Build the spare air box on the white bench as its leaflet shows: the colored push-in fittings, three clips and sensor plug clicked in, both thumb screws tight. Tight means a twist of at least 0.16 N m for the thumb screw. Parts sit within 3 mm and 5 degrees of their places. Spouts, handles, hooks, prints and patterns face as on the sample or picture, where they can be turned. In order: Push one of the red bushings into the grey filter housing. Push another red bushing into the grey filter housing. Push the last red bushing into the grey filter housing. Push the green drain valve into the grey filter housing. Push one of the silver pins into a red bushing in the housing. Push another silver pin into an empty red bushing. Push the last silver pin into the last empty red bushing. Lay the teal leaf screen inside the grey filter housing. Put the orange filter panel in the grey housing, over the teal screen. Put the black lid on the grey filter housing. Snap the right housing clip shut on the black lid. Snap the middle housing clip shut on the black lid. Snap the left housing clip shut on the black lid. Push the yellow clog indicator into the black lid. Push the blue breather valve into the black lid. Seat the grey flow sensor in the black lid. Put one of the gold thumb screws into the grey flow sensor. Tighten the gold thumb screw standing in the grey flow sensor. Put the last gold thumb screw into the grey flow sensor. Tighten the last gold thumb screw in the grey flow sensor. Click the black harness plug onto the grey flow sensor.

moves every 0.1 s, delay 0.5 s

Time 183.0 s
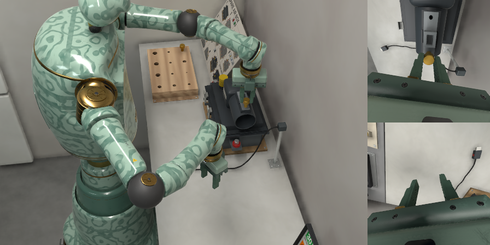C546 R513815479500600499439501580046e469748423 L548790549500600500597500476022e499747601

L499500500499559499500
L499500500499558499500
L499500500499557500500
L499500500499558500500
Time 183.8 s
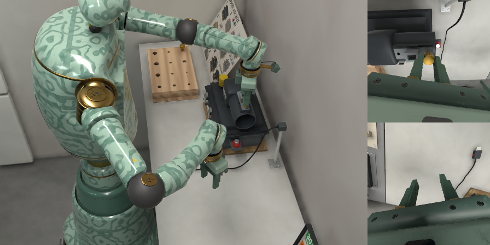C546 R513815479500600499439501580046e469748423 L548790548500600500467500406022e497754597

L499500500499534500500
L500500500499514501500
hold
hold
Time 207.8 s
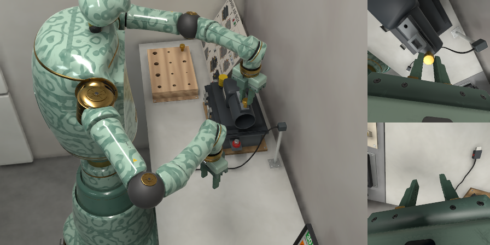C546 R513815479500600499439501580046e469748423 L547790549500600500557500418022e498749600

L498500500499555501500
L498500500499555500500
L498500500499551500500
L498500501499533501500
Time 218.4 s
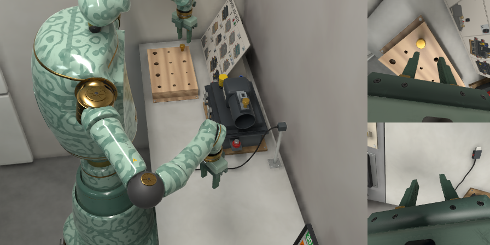C546 R513815479500600499439501580046e469748423 L491830693500600499579500438040e425748688

hold
L500502500
L499506500
L499512500501500500500
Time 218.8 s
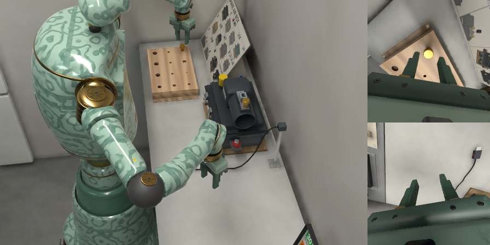C546 R513815479500600499439501580046e469748423 L491833694500600499579500439040e425749688

L499515500
L499513499
L499509499
hold
hold
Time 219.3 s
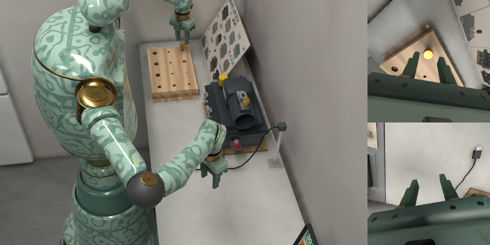C546 R513815479500600499439501580046e469748423 L491834694500600499579500439040e426750688

hold
L500500500500500500460
hold
hold
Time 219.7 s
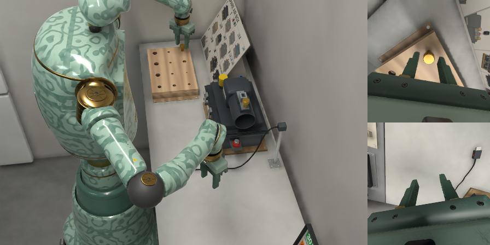C546 R513815479500600499439501580046e469748423 L491839694500600500579500439040e426752688

L500499500
hold
hold
L500495500
L500489500
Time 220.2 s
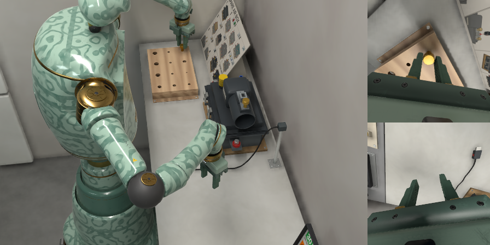C546 R513815479500600499439501580046e469748423 L491839694500600500579500439022e427752688

L500480499
L501474496500499500500
L505472486500497500500
L511472476500494500500
L516474465500491500500
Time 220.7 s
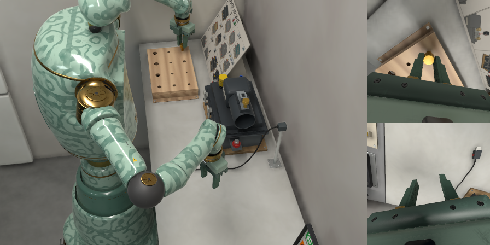C546 R513815479500600499439501580046e469748423 L491837694500600500579500439022e426751688

L518476458499489500500
L519476454499488500500
L520477455500487500500
L520477454500487500500
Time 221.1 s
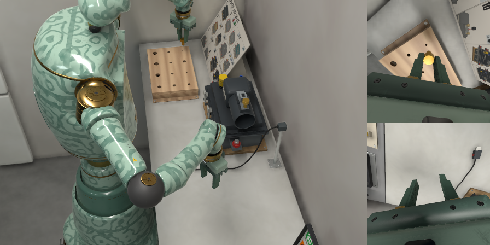C546 R513815479500600499439501580046e469748423 L493826688500600501582500443022e425747688

L520477454500488500500
L520477455499488500500
L520477455499487500500
L519477454500487500500
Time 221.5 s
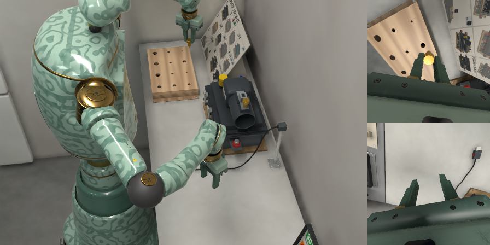C546 R513815479500600499439501580046e469748423 L501816670500600500590500457022e431752687

L519478454500488500500
L520479454499488500500
L520480453499487500500
L520482453500487500500
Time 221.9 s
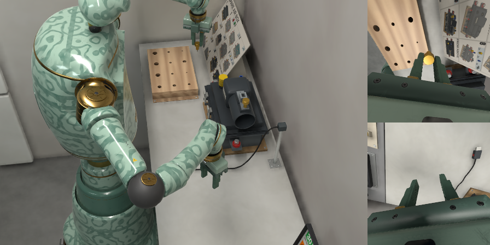C546 R513815479500600499439501580046e469748423 L509807651500600500597500474022e445758683

L520483452500488500500
L521484451500488500500
L521484451499487500500
L520485452499488500500
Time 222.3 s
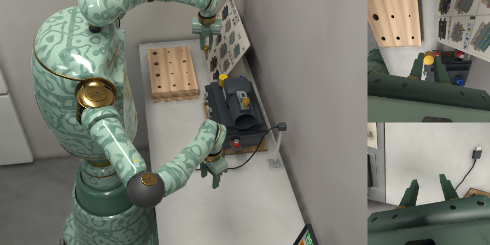C546 R513815479500600499439501580046e469748423 L518797629500600500600500494022e462757676

L520486452499488500500
L520487452500488499500
L521487451500488499500
L521486451499488499500
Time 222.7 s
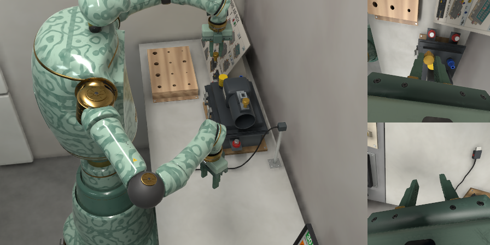C546 R513815479500600499439501580046e469748423 L526791611500600500600500510022e478752663

L520486451499488500500e521489452
L520487452499488500500
L519490455500489499500
L513499469500492499500
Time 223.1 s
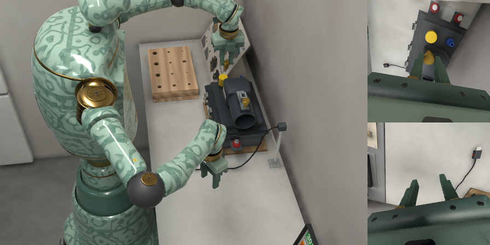C546 R513815479500600499439501580046e469748423 L535786591500600501596500527022e491745646

L506508485
L502509497499499499500
hold
hold
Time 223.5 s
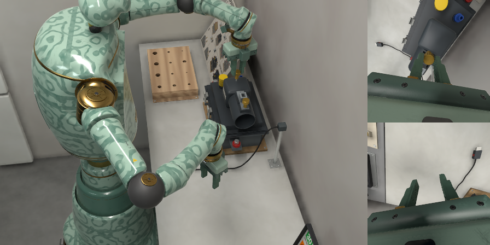C546 R513815479500600499439501580046e469749423 L544780569499600500590500544022e498739625

hold
L499502501
L500505501
L500509501
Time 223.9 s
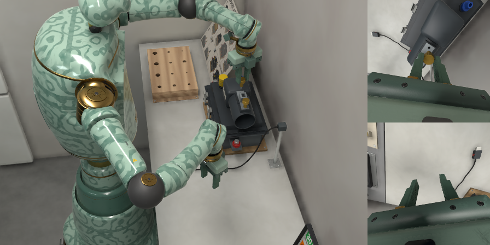C546 R513815479500600499439501580046e469749423 L545783567500600500589500546022e499741621

L500511500
L499512500
L499511500
L499509500
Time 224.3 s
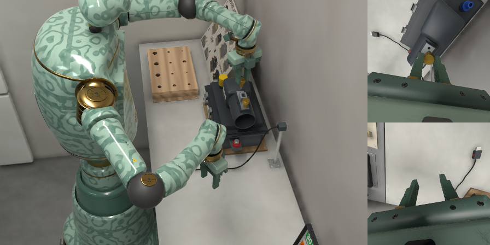C546 R513815479500600499439501580046e469749423 L545784567500600500589500546022e499742622

L500506500
hold
hold
hold
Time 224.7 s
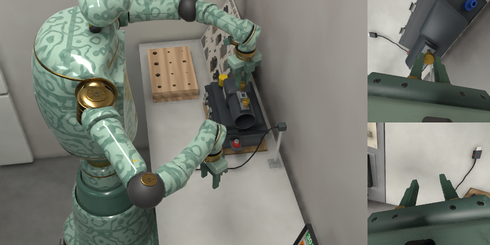C546 R513815479500600499439501580046e469749423 L545789567500600500589500546022e499745622

L499501500500511500500
L499501500500524500500
L499501500500539500500
L499501500500550500500
L500501500500555500500
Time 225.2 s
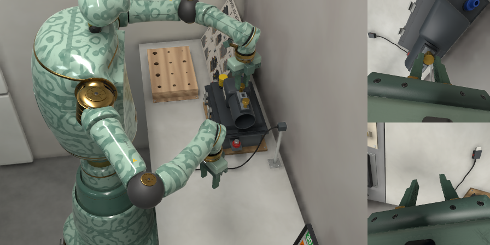C546 R513815479500600499439501580046e469749423 L545790567500600500589500546022e499746622

L500501500500557500500e499518493
L500501500499557500500
L500501500499557500500
L500501500499557500500
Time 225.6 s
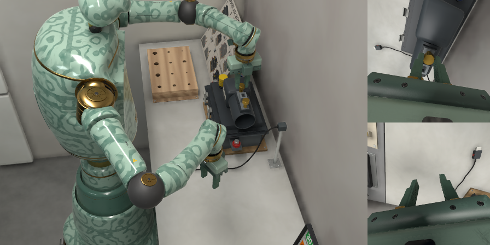C546 R513815479500600499439501580046e469749423 L545790567500600500600500507022e498749621

L500501500499558500500e498508496
L500501500499558500500e499503499
L500501500499557500500e500500501
L500501500499556500500
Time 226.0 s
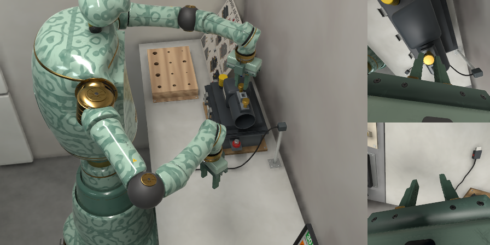C546 R513815479500600499439501580046e469749423 L545790567500600500567500426022e498755619

L500501500499557500500e499503500
L500500500499556500500e500500501
L500500500499556500500e500500501
L500500500499556501500e499502500
